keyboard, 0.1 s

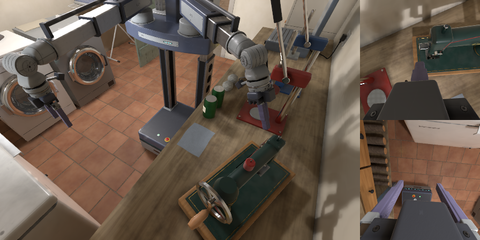R -473 504 471, 0 100 0, -85 0 53, 80. L 295 469 401, 32 85 -41, -79 0 -61, 0. Camera 667, -1 74 68, 100 1 0

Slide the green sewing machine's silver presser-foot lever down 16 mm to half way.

R> f3 L> d1 f2
